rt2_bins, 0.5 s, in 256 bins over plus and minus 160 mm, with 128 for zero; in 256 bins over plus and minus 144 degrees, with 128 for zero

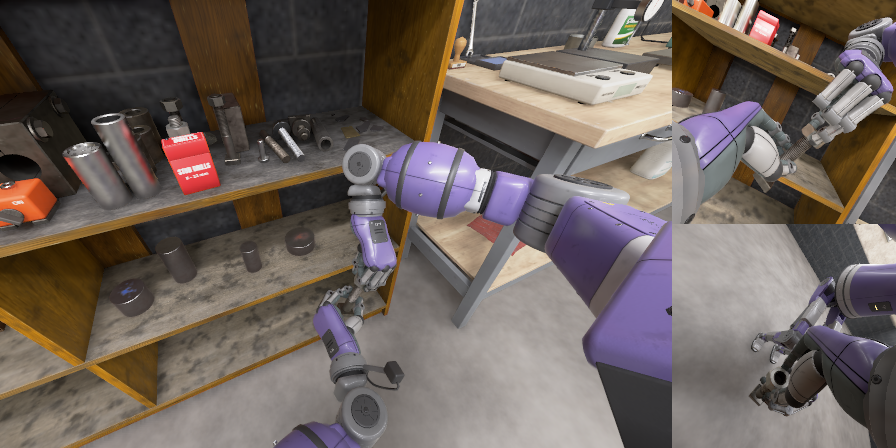R 448 -289 637, 13 27 -96, -98 17 -8, 18, tips 15 21 125, 15 63 126, 6 44 70, -10 41 61. L 461 -266 585, 48 -81 -33, -86 -37 -35, 13, tips 15 -26 124, 23 -55 126, 5 -54 125, -11 -44 55. Head -36 42. Camera 215 -49 1083, 60 -44 -67, -59 -81 0

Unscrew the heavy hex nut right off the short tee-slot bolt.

0 129 126 128 116 119 180 247 128 128 128 128 128 128 128 128 126 128 129 125 128 128 128 128 128 128 254 128 128 128 128 129 128 128 127 129 128 128 128 128 128
